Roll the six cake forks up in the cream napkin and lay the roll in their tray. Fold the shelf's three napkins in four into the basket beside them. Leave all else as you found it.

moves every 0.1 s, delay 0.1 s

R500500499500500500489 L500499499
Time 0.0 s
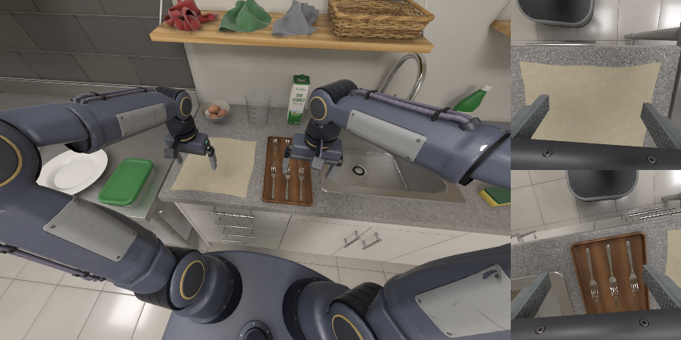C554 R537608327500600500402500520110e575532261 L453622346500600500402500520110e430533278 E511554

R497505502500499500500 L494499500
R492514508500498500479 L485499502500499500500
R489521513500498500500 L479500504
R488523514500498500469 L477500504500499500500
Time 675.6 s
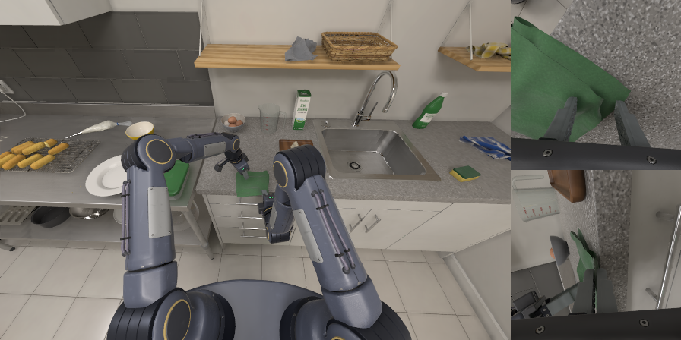C548 R511670372483531594498595468002e525573319 L487669396520597514443500582045e439575329 E503548

hold
L501500497500500500494
L502499497500500500496
L502499497500500500496
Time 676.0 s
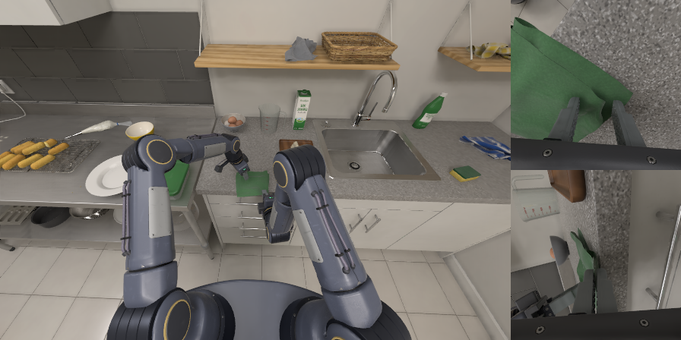C548 R511670372483531594498595468002e525573319 L488670396520597514443500582038e439576329 E503548

L502499497
L502499497500500500497
L502498497
L501498497500500500497
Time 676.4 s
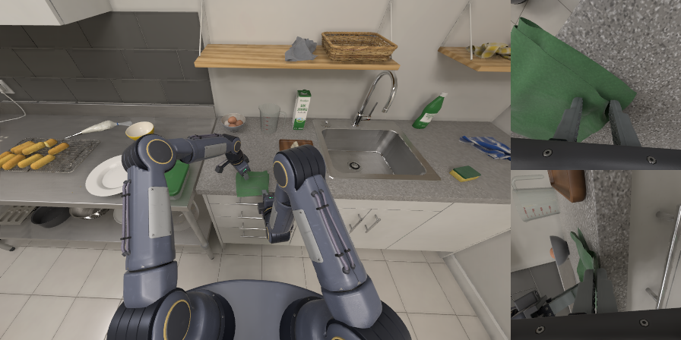C548 R511670372483531594498595468002e525573319 L488670395520597514443500582032e439575329 E503548

L501497497
L501496497501500500496
L502496498
L502497498500500500500
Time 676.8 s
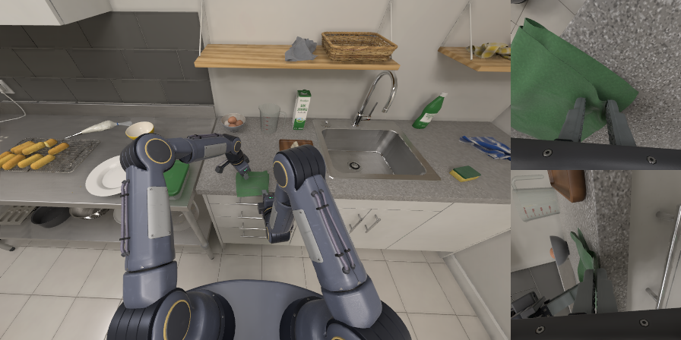C548 R511670372483531594498595468002e525573319 L489669394520597514443500582025e439574329 E503548

L502497498
L501497497500500500497
L501497497
L501498497
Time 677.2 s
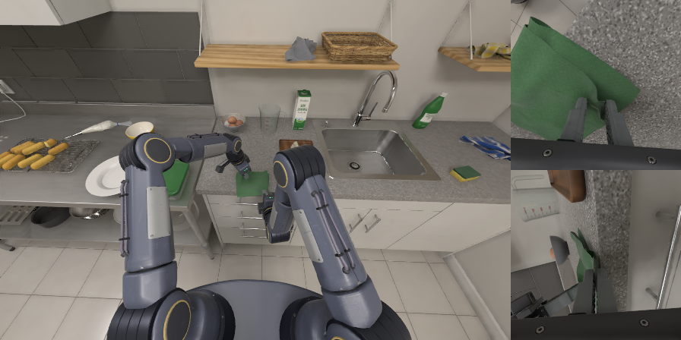C548 R511670372483531594498595468002e525573319 L489668394520597514443500582022e439573328 E503548

L501498497
L501498498
hold
L501499499500500500497
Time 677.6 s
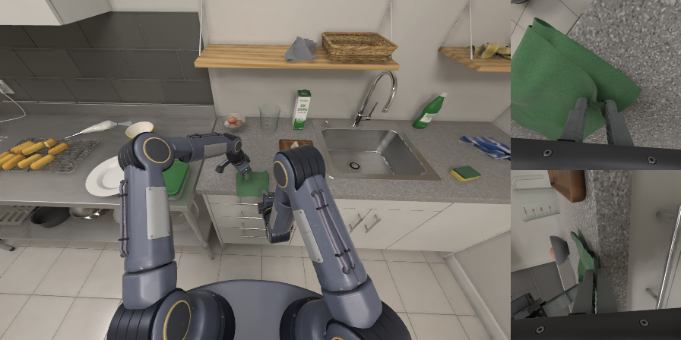C548 R511670372483531594498595468002e525573319 L490667393520597514443500582022e439573328 E503548

hold
hold
hold
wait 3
L499500501500500500508
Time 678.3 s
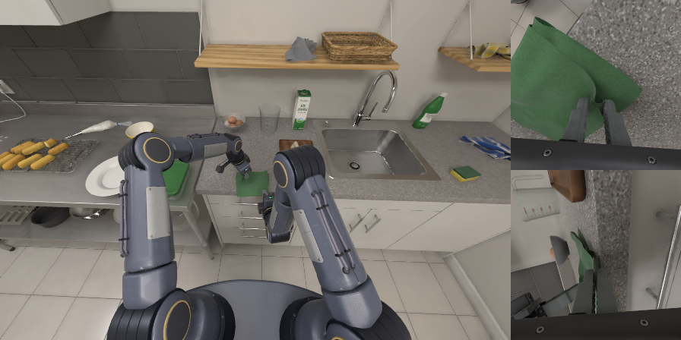C548 R511670372483531594498595468002e525573319 L490667393520597514443500582019e439573328 E503548

L498501503500500500516
L497501503
L497501503500500500519
L498500502
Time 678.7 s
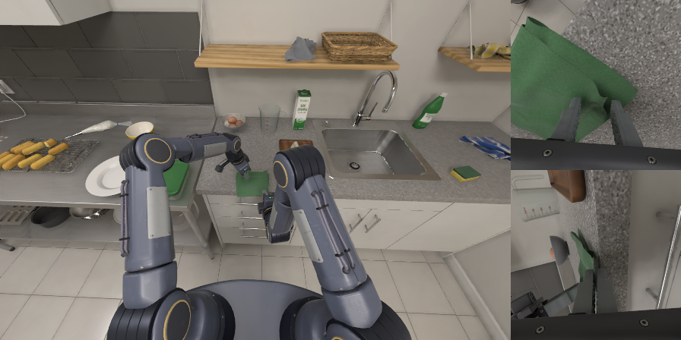C548 R511670372483531594498595468002e525573319 L489668395520597514443500582041e439574328 E503548

L499498502500500500503
L499491502
L499485501500500500503
L500481500
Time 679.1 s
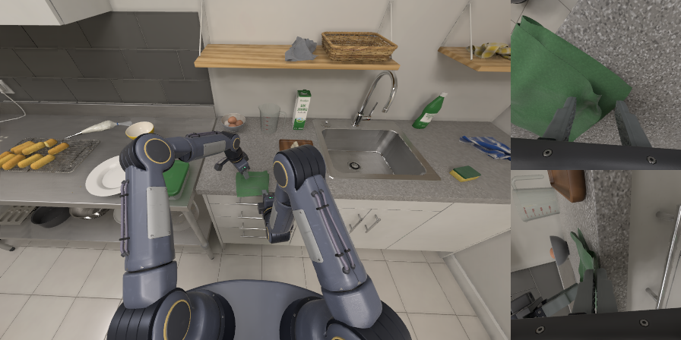C548 R511670372483531594498595468002e525573319 L488666396520597514443500582049e438574328 E503548

L500481499501501501500
L497485499506504501500
L494491498512508502500
L490495495514510502500
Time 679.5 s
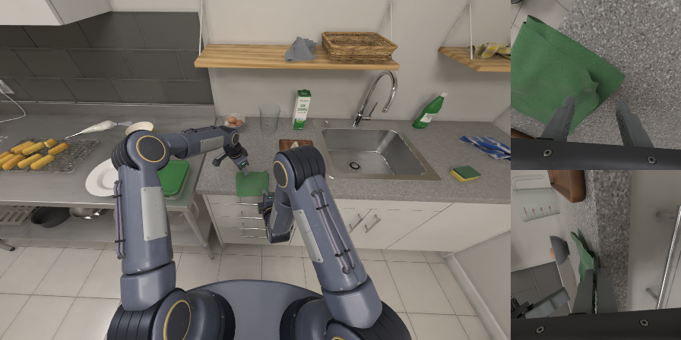C548 R511670372483531594498595468002e525573319 L487660396520596518446495584049e438570326 E503548

L488494491514511502503
L485495488514511502500
L483495486514511502504
L483495484514511502500
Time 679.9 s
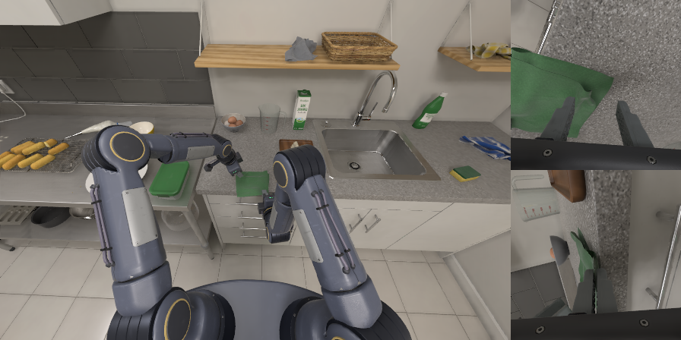C548 R511670372483531594498595468002e525574319 L481658392521591535461475589050e432562319 E503548

L484496483514510502500
L485497482514510502500
L487496482514511502500
L492497485512510502500
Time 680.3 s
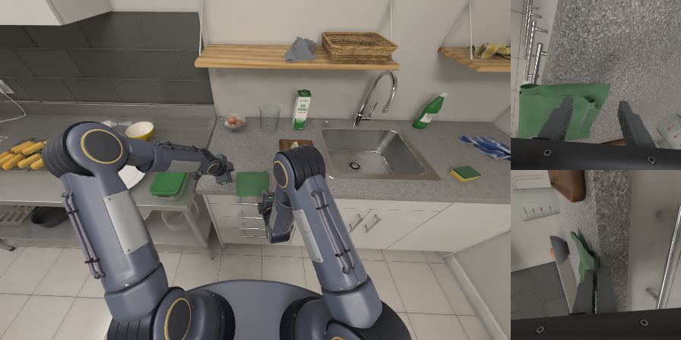C548 R511670372483531594498595468002e525574319 L474656385525583550476455586053e428554310 E503548

L496498486511509502503
L499500487511508501500
L500500489513505501500
L498502491514503502500
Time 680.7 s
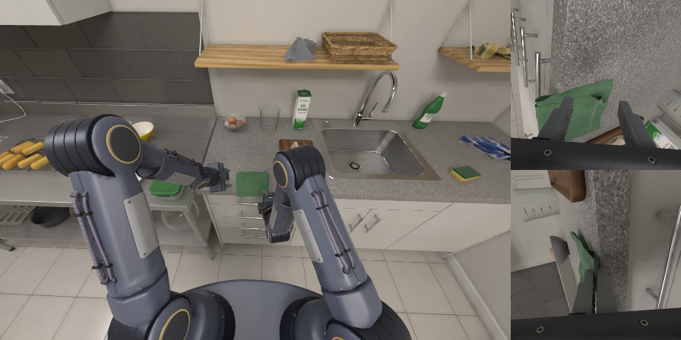C548 R511670373483531594498595468002e525574319 L472656380531574559488441580055e441546305 E503548

L497504492516502503500
L498508491516503503500
L499512490516503503500
L500515490516503503500
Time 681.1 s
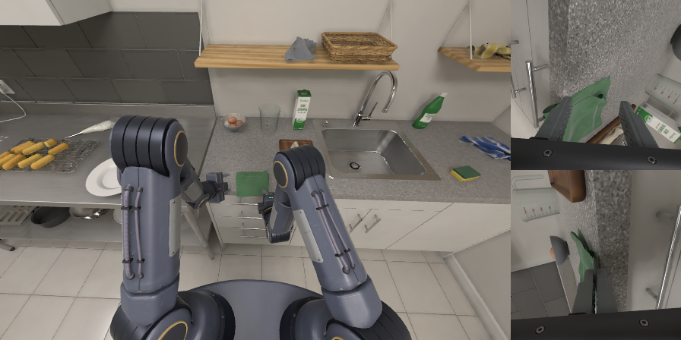C548 R511670373483531594498595468002e525574319 L472659376531560573493424565056e460548308 E503548

L501518490516503503500
L501519491516503502500
L503521490516504502500
L503518491514503502500e513546527
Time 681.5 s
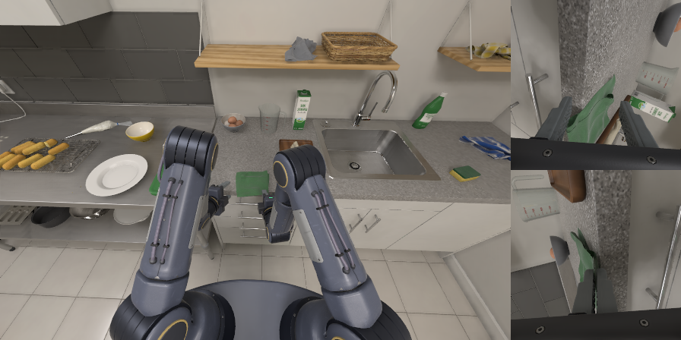C548 R511670373483531594498595468002e525573319 L471667373533543584499411546056e469563320 E503548

L502509495508502501500e508527514
hold
hold
hold
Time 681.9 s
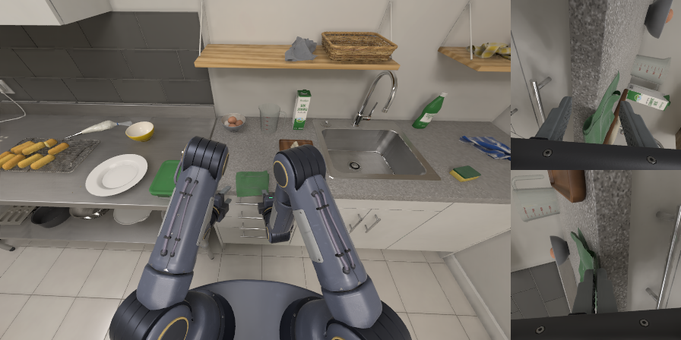C548 R511670372483531594498595468002e525573319 L472671371534536587502407537056e473575327 E503548

L511501500502499500496
L521503501504498500494
L524503501505498501500
L521501502505498501500
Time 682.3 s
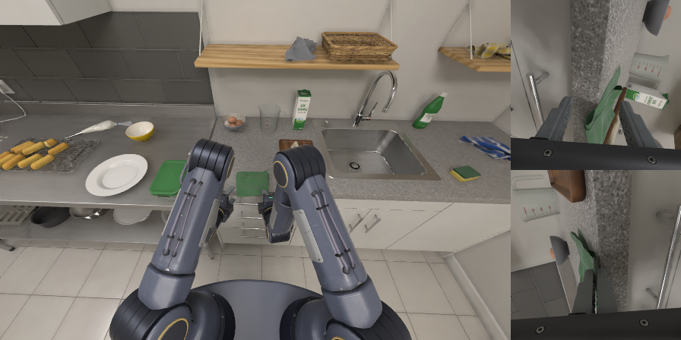C548 R511670373483531594498595468002e525573319 L477672371533533589501406534056e476576327 E503548

L517500502
L513499501501499500490
L510499500
L508498500
